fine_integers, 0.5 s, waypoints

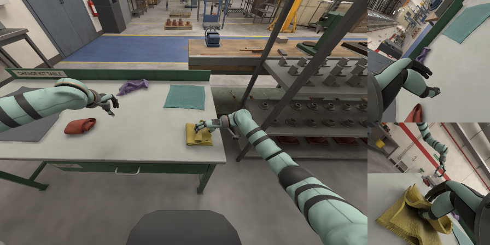R 512 -83 245, 0 56 -83, 0 83 56, 30, tips 13 18 104, 17 61 105, 4 61 105. L 550 318 366, 9 0 -100, -100 0 -9, 36, tips 13 -15 105, 17 -64 106, 3 -63 105. Base. Head 0 42. Camera 141 1 752, 65 0 -76, 0 -100 0
51156,-8263,24511,15,-30003,-9207,3025,1309,1784,10432,1749,6055,10503,376,6084,10512,54999,31802,36588,-21737,21798,-945,3567,1284,-1525,10460,1738,-6370,10571,334,-6334,10533,0,0,0,12,7313

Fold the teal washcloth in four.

51180,-16112,25461,-407,-31246,-2950,2992,1305,1767,10419,1752,6044,10500,400,6130,10549,54996,31800,36590,-21740,21800,-949,3568,1313,-1526,10460,1734,-6377,10569,338,-6395,10530,4,4,-1,-16,7314
